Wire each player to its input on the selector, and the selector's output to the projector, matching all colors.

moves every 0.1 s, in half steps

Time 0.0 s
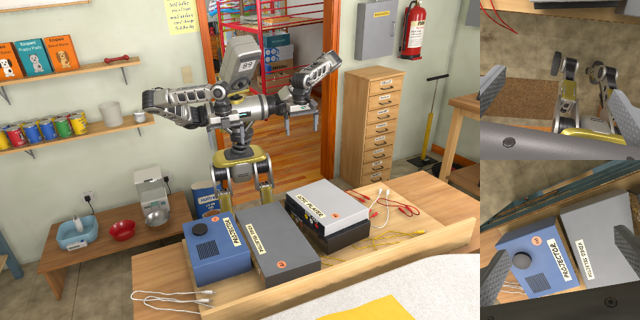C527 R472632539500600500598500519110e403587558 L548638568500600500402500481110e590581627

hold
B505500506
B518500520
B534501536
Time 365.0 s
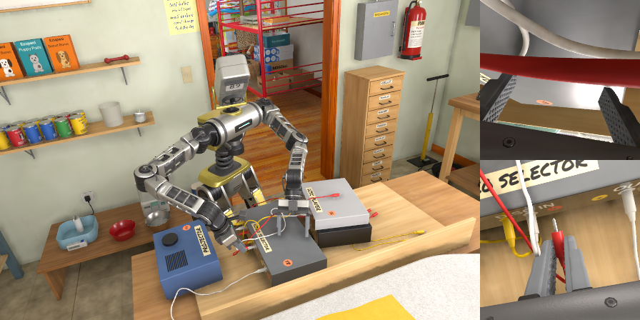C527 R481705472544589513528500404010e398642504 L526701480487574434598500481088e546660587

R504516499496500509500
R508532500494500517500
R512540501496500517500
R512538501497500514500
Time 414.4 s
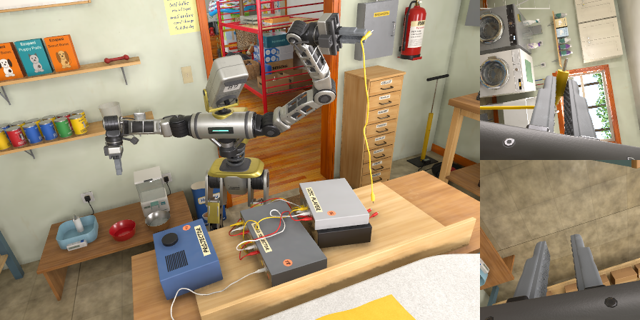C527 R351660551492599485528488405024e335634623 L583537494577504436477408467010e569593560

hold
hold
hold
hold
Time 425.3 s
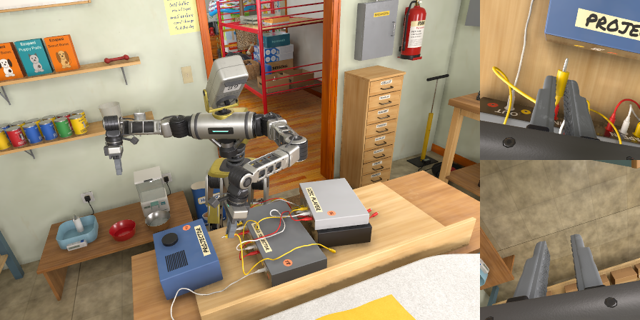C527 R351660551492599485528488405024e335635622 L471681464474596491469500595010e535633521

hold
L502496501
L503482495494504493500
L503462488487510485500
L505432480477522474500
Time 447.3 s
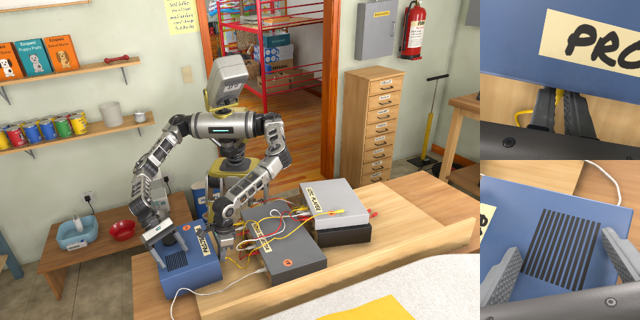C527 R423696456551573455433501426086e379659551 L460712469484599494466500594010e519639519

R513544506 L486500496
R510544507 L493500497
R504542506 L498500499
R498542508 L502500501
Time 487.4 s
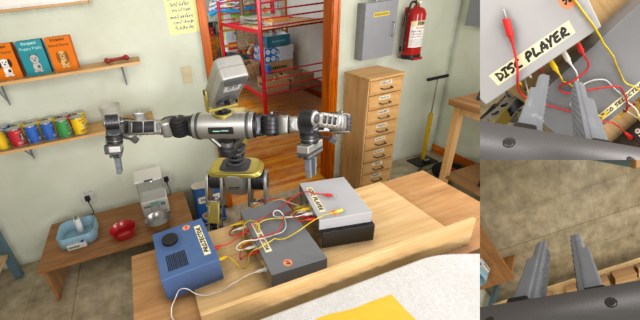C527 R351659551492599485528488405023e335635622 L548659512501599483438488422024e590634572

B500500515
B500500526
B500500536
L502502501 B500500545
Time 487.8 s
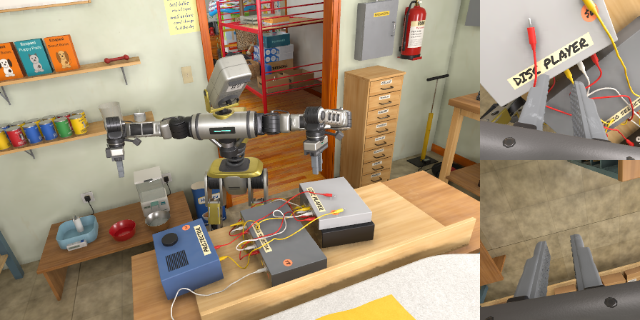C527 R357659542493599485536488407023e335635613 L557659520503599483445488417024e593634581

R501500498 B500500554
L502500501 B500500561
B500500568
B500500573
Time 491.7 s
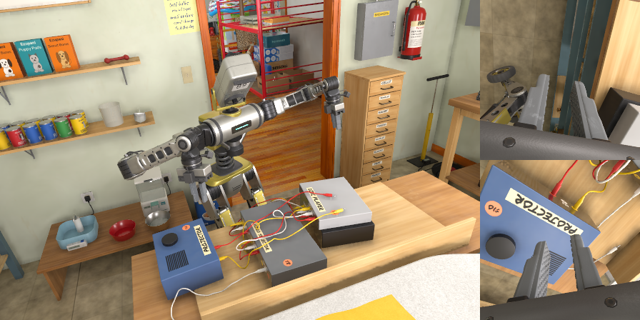C527 R447659486507599485592488464023e382635516 L599659618514599491524488404024e577634687

R512502499498512495500
R527502499494526489500
R545504499491544482500
R559506497486560478500
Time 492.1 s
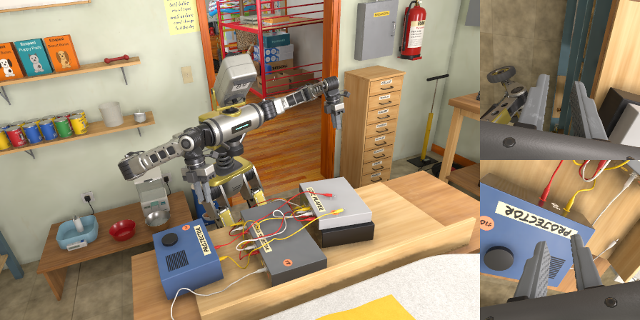C527 R453659485511597479583480448023e383635515 L599659618514599491524488404024e577634687

R566506496480568477500
R566506496477570478500
R566506496478572481500
R566506496481574484500e593510447
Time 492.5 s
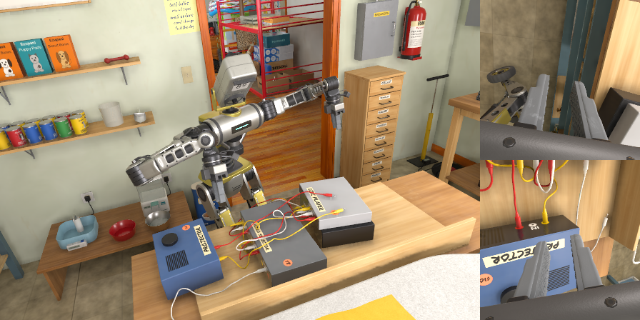C527 R466660484510591459544459420023e395638506 L599659618514599491524488404024e577634687

R569508499494576484500e602494451
R571510504507576481500e595474463 Le499502502
R572510507517574477500e577460476
R571510509522572473500e564456486
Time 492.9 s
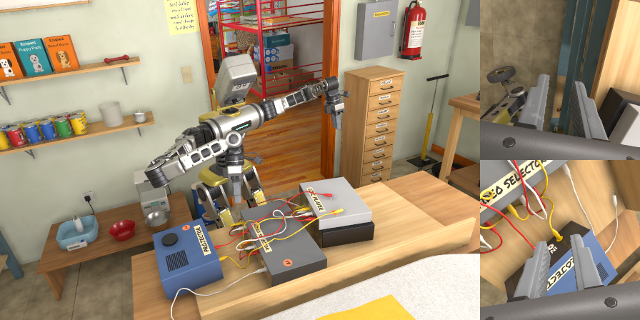C527 R482662485498591459490459409023e414634498 L599659618514599491524488404024e577634687

R573512510523572473500e559450492
R573512510524572478500e560456495
R573510510528570482500e571480495
R572510512531568486500e572500496
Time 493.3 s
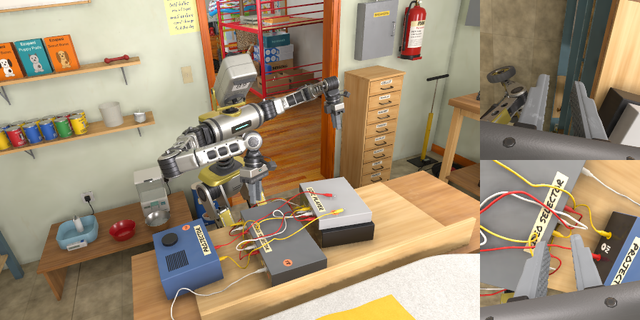C527 R497665487496598479440481423023e428626497 L599659618514599491524488404024e577634687

R572510512533570487500e569506499
R574510512533570487500
R575510511532572488500
R573510510529574494500
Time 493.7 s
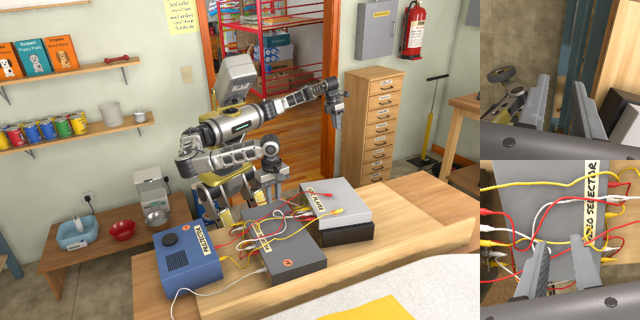C527 R513667490501600504408502461023e443628497 L599659618514599491524488404024e577634687

R571508509528574502500
R571508509528574506500
R573506510528572506500
R574506508528572502500
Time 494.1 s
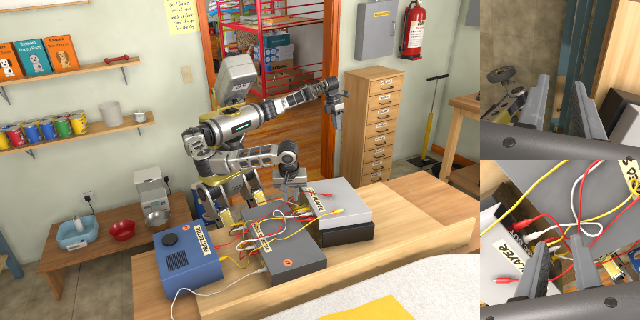C527 R528668492505597524401501515023e458629501 L599659618514599491524488404024e577634687

R576508507523574498500
R580508504518576495500
R581508501511578494500
R583508497506580492500
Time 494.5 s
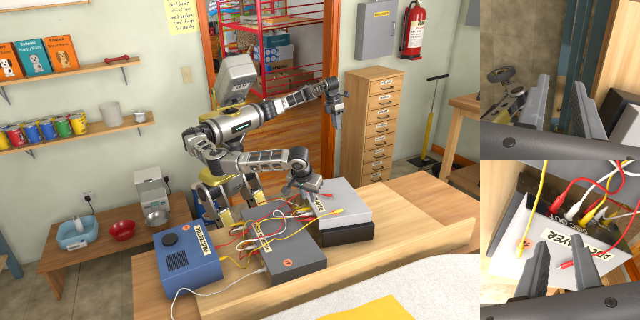C527 R545670493523593530424498565023e467631504 L599659618514599491524488404024e577634687

R581508496502580492500
R575508495501574494500
R559506497500558496500
R541502497500542496500
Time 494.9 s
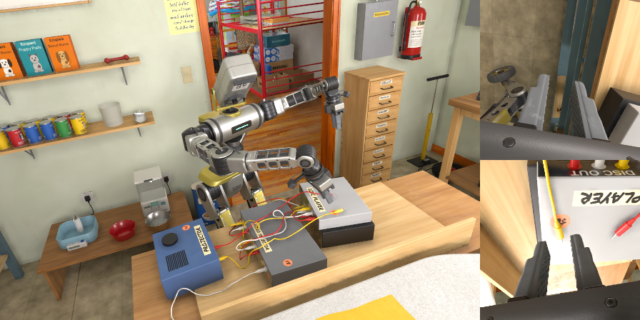C527 R560672492539591514467500594023e471632507 L599659618514599491524488404024e577634687

R521500499499522497500
hold
hold
hold
hold
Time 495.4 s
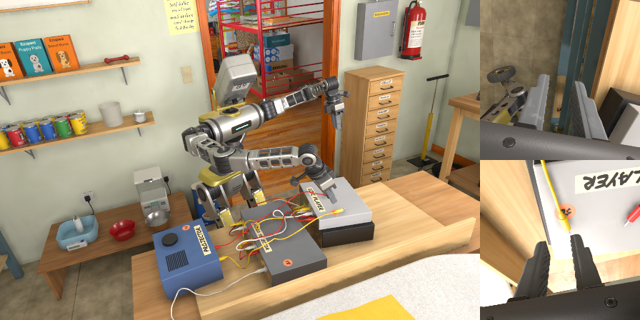C527 R563672492541591510476500597023e472631507 L599659618514599491524488404024e577634687

R499522502500492500496
R502542505500486500500
R509556509502486501500
R517556510500490500500
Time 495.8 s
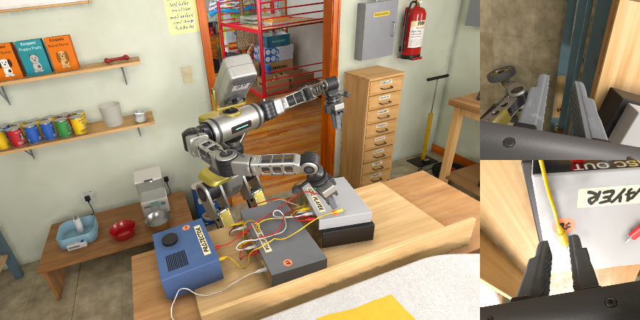C527 R564681493540591514468499595019e473635508 L599659618514599491524488404024e577634687

R522548510
R524536509
R525520507
R523512508
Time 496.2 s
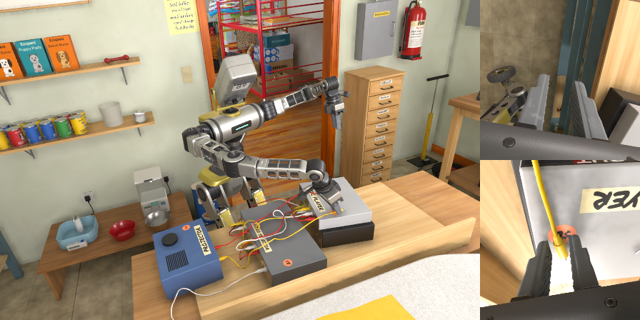C527 R569687495540591514467500594019e479639512 L599659618514599491524488404024e577634687

R514510504
R504512500
R501508498
hold
hold
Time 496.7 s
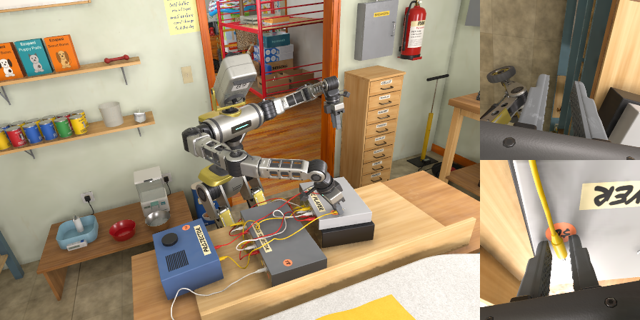C527 R571688495540591514467500594020e481640514 L599659618514599491524488404024e577634687

R501506498500500500480
R501504498
R501502498
hold
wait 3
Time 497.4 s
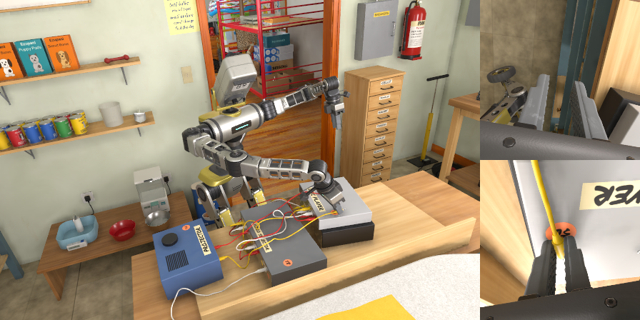C527 R571688495540591514467500594010e481640514 L599659618514599491524488404024e577634687

R496478500
R488454503
R464434505
R438432506
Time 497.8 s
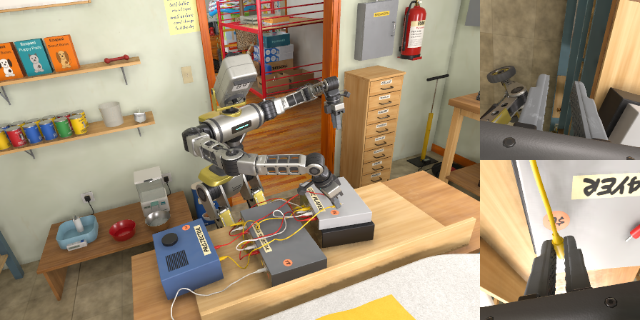C527 R567680496540591513467501594010e476636510 L599659618514599491524488404024e577634687

R406440502
R385452501502502501500
R374460496
R372466491
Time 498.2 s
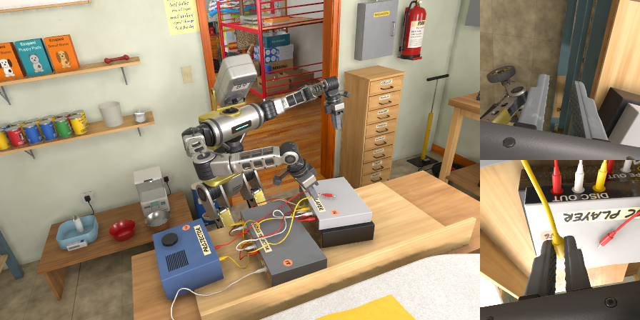C527 R545669496541590513468501595010e452632499 L599659618514599491524488404024e577634687

R372480482502500501500
R371492473502502501500
R371502464
R375508459
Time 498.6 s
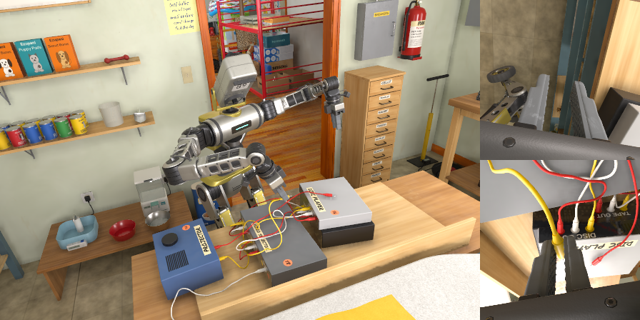C527 R518667491541590513469500595010e426633496 L599659618514599491524488404024e577634687

R385518453
R397528447499502502500
R418540444
R440548443500502500500
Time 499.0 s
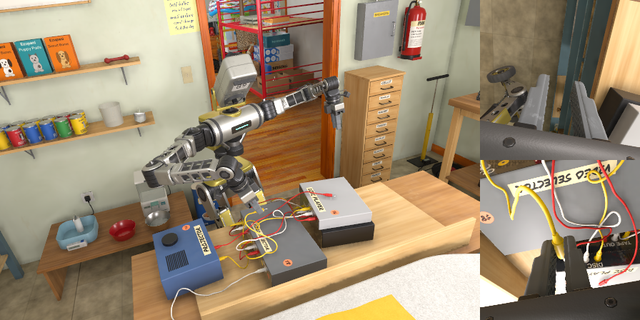C527 R496672480541591512470500595010e408636500 L599659618514599491524488404024e577634687

R455556439e482510505
R464560439e492508503
R469552448499502502500
R475542460
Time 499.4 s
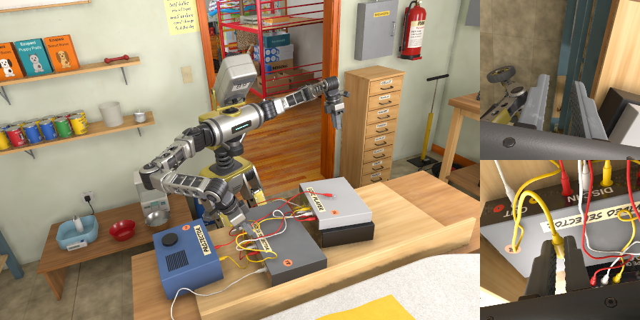C527 R489683469541590513471500596010e406638501 L599659618514599491524488404024e577634687

R487524476
hold
R500500500
hold
